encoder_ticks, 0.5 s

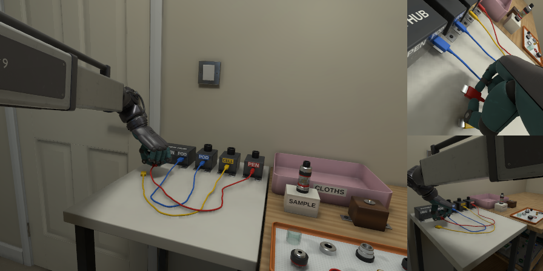R joints -7 80 202 -33 -89 107, 718 -17 23, 1 5 -100, -12 -99 -5, 0, tips 17 34 105, 19 61 103, 7 33 70, -8 29 64, -17 31 57. Torso joints 707. Base. Camera 36 -300 302, 96 18 -22, 20 -98 6
1967,2958,202,1674,1031,3265,0,17,34,105,19,61,103,7,33,70,-8,29,64,-17,31,57,707,0,0,2048

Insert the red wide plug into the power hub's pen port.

1992,2971,271,1720,1020,3271,0,19,47,99,21,50,97,7,32,70,-8,29,63,-16,31,58,707,0,0,2048
